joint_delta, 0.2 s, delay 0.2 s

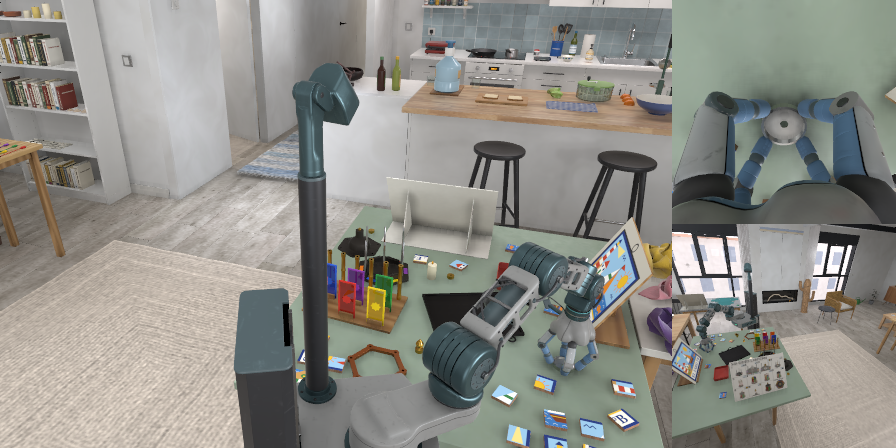R joints -16 -15 56 70 0 54 58, 639 300 817, 0 0 -100, 89 -45 0, 53, tips 0 -36 157, 36 0 157, 0 36 157, -36 0 157. Torso joints 587. Base. Camera -118 -707 1801, 10 89 -45, 99 -12 0

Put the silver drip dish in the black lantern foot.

R502498473512500515500484t500509497i487500495m500486495r514500495 B500500500
